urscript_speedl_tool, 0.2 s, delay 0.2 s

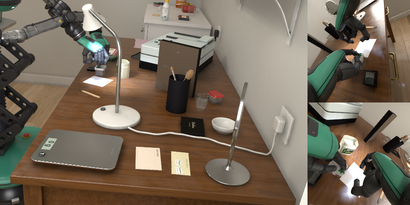R -205 469 1391, 6 100 7, 99 -5 -12, 19, tips 17 23 107, 17 71 108, 6 43 74, -10 40 66, -21 39 60. L -217 491 1496, 4 99 -11, -48 11 87, 0, tips 33 -78 94, 29 -110 121, 6 -40 64, -10 -38 59, -22 -37 55. Base. Camera 529, 4 41 91, 100 -9 0

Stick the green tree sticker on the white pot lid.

speedl(in_tool([0.000, 0.000, 0.000, 0.00, 0.00, 0.00]), a=5) # right
rq_move(204) # right
set_thumb([0.000, 0.000, 0.000]) # right
set_index([0.000, 0.000, 0.000]) # right
set_middle([0.000, 0.000, 0.000]) # right
set_ring([0.000, 0.000, 0.000]) # right
set_little([0.000, 0.000, 0.000]) # right
speedl(in_tool([0.000, 0.000, 0.000, 0.00, 0.00, 0.00]), a=5) # left
rq_move(255) # left
set_thumb([0.000, 0.000, 0.000]) # left
set_index([0.000, 0.000, 0.000]) # left
set_middle([0.000, 0.000, 0.000]) # left
set_ring([0.000, 0.000, 0.000]) # left
set_little([0.000, 0.000, 0.000]) # left
set_base([0.000, 0.000, 0.00])
